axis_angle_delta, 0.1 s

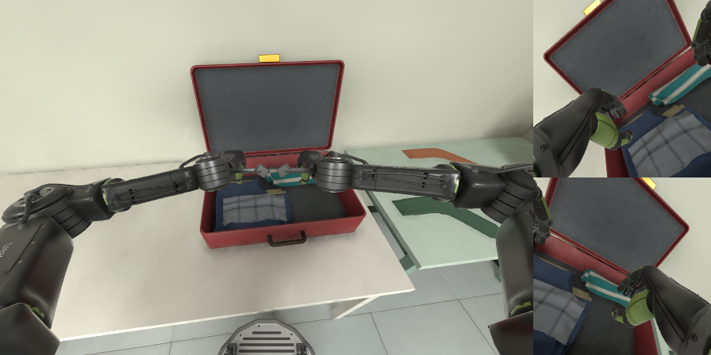R 538 -113 244, 27 7 -96, 96 -1 27, 31, tips 15 24 124, 21 70 126, 4 70 125, -13 71 122, -28 72 109. L 541 82 244, 27 -7 -96, -96 2 -27, 32, tips 15 -23 124, 21 -70 125, 4 -70 125, -13 -70 121, -28 -73 109. Base. Head 0 46. Camera 105 0 682, 69 0 -72, 0 -100 0

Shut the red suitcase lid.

right position: -0.1 0.0 0.0; gripper: 3.2; thumb: 0.0 0.0 0.0; index: 0.0 0.0 0.0; middle: 0.0 0.0 0.0; ring: 0.0 0.0 0.0; little: 0.0 0.0 0.0
left position: 0.0 0.0 0.0; gripper: 3.2; thumb: 0.0 0.0 0.0; index: 0.0 0.1 0.0; middle: 0.0 0.0 0.0; ring: 0.0 0.0 0.0; little: 0.0 0.1 0.0
base: -0.3 0.3 -5.6
head: 0.0 -0.1
